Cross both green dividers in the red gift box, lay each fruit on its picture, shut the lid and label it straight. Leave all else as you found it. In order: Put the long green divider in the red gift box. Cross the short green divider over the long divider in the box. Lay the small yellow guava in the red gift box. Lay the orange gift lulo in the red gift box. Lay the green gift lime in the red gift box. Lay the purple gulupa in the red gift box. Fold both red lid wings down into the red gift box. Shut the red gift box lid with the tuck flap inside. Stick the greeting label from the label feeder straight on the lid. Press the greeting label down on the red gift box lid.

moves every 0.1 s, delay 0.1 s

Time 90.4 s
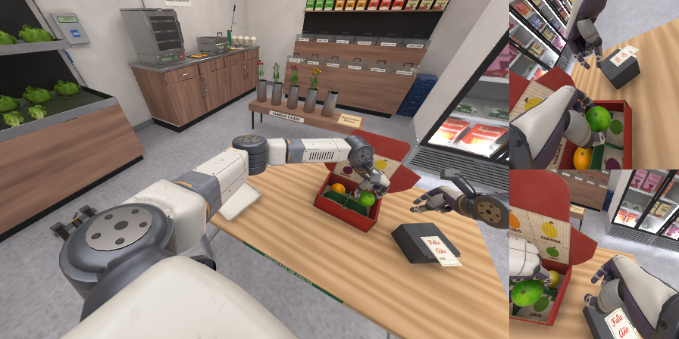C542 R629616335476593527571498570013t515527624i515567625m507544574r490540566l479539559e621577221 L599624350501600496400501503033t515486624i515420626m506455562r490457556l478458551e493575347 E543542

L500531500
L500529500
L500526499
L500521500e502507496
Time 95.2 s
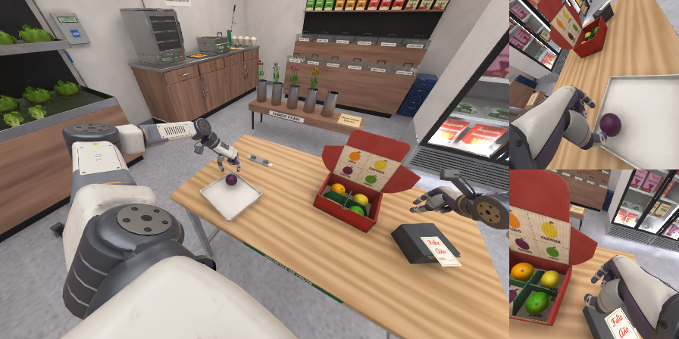C542 R629617335476593527571498570013t515527624i515567625m507544574r490540566l479539559e621578221 L469633395500600500400500501036t515488624i515417626m506456574r490460566l479461560e402559334 E543542

L500509500t500509500i500492500
L500518500
L500524500
L501522501
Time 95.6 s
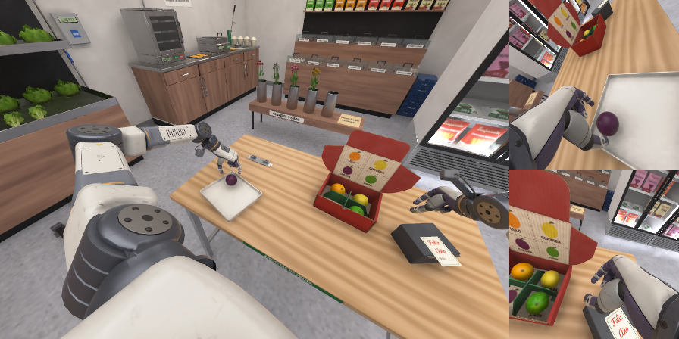C542 R629616335476593527571498570013t515527624i515567625m507544574r490540566l479539559e621578221 L468636395500600500400500501045t515494625i515411626m506456574r490460566l479461560e403560335 E543542

L501521501
L500519501
L500516500
L499512500
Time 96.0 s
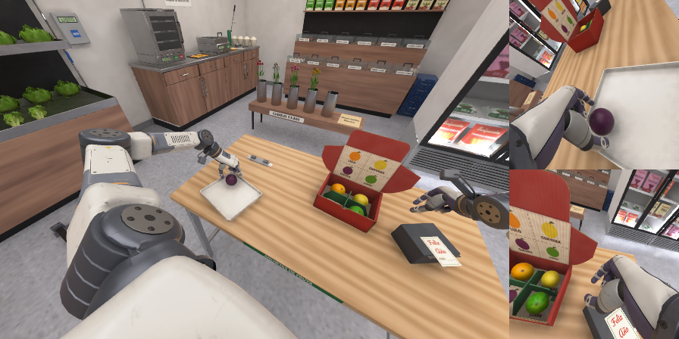C542 R629616335476593527571498570013t515527624i515567625m507544574r490540566l479539559e621578221 L469646395500600500400500501049t515498624i515410626m506456574r490460566l479461560e405564336 E543542

hold
L500502499
hold
L500500500
hold
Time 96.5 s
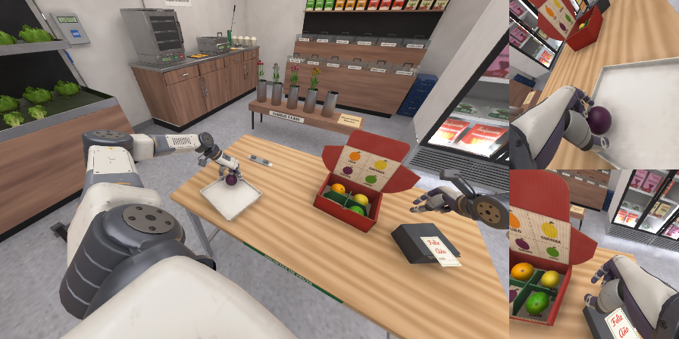C542 R629616335476593527571498570013t515527624i515567625m507544574r490540566l479539559e621578221 L468648395500600500400500501049t515498624i515410626m506456574r490460566l479461560e406565336 E543542

Lt500488500i500511500
hold
Lt500489500i500510500
Lt500501500i500500499
Lt501498500i501504500m500500499r500500499l500500499
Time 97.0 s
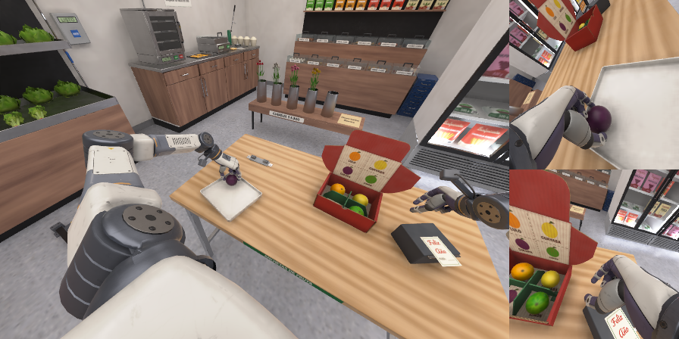C542 R629616335476593527571498570013t515527624i515567625m507544574r490540566l479539559e621578221 L468648395500600500400500501036t515488624i515419626m506456574r490460566l479461560e406565336 E543542

Lt501493499i501508499m500500497r500500497l501500497
Lt501489499i501510499
Lt500490499m500500497r500500497
Lt500487499i501512499m500500497r500500497l501499497
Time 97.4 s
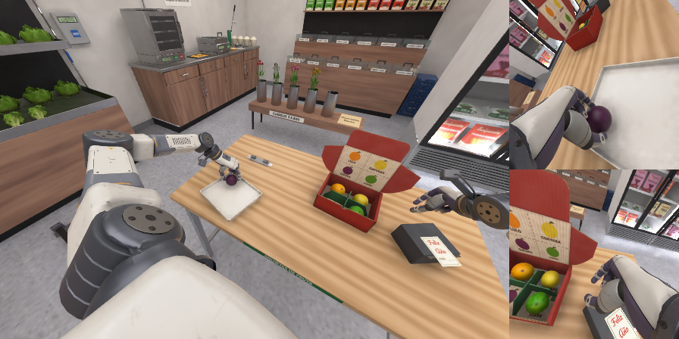C542 R629616335476593527571498570013t515527624i515567625m507544574r490540566l479539559e621578221 L468648395500600500400500501034t515488624i515420625m506456572r490460564l479461557e406565336 E543542

Lm500500497r500500497
Li501512499m500500497r500500497
Lm500500497r500500497l500500498
hold
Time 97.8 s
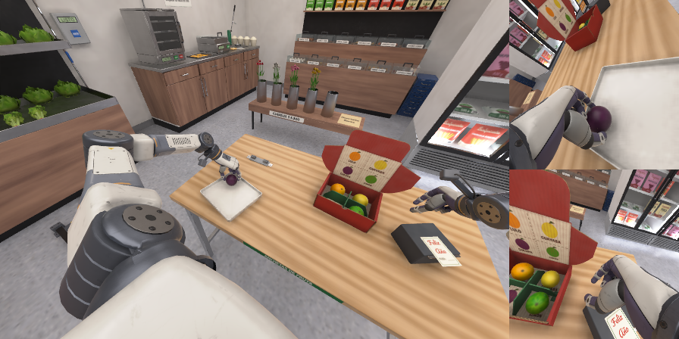C542 R629616335476593527571498570013t515527624i515567625m507544574r490540566l479539559e621578221 L469648395500600500400500501033t515487624i515421625m506456568r490460560l479460554e406565336 E543542

L500498500m500500497r500499497l500500498
L500488500
L501477500m500500497l500499499
L508472498
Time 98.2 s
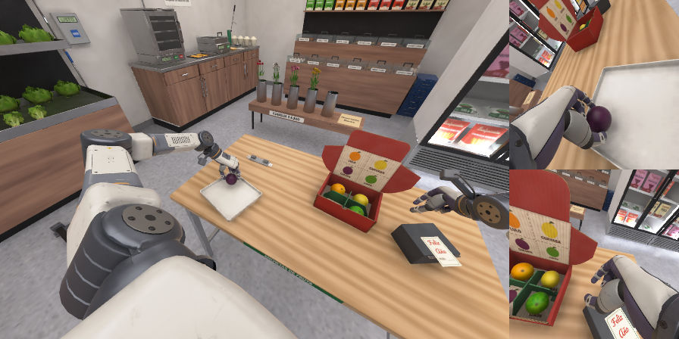C543 R629617335476593527571498570013t515527624i515567625m507544574r490540566l479539559e621578221 L469645395500600500400500501033t515487624i515421625m506456565r491459557l479460552e406564336 E543542

L517473495t501488499m500499498r499499499l500499499
L531479491
L542484488
L552488485500500499500r500498499l500499500
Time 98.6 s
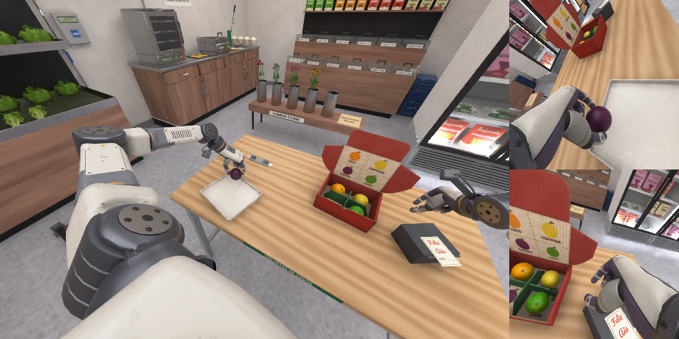C542 R629616335476593527571498570013t515527624i515567625m507544574r490540566l479539559e621578221 L477635393500600500400500501033t515487624i515421625m506455562r490458556l478459551e405562336 E543542

L554489484
L556490483
L556490484
L556492484500501500500e527511515
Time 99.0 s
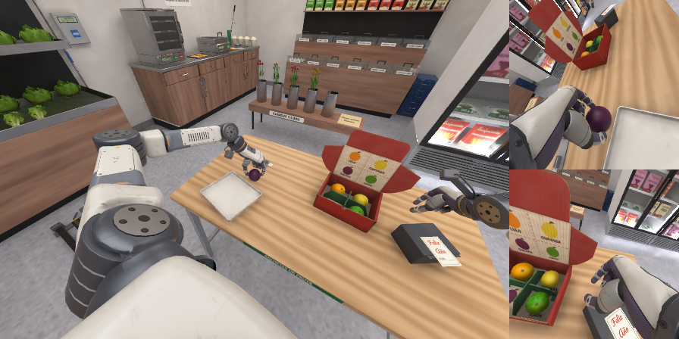C542 R629616335476593527571498570013t515527624i515567625m507544574r490540566l479539559e621578221 L500631387501600500400501500033t515487624i515421625m506455562r490457556l478458551e411566340 E543542

L556492484501501500500
L555492484501501500500
L555492483501501500500
L556491483
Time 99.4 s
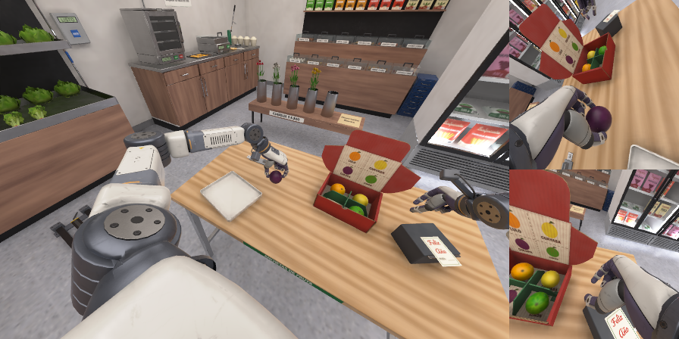C542 R629616335476593527571498570013t515527624i515567625m507544574r490540566l479539559e621578221 L522628380500600501400500502033t515487624i515421625m506455562r490457556l478458551e423571346 E543542

L556491484501501501500
L556491483
L556491483e547503509
L556491483e548500507
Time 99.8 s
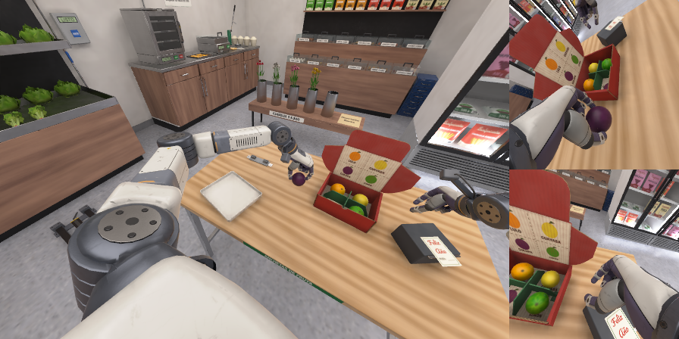C542 R629616335476593527571498570013t515527624i515567625m507544574r490540566l479539559e621578221 L545624374499600502400499503033t515487624i515421625m506455562r490457556l478458551e441575352 E543542

L556492483501500500500
L554493483
L553495484
L543499487500500499500
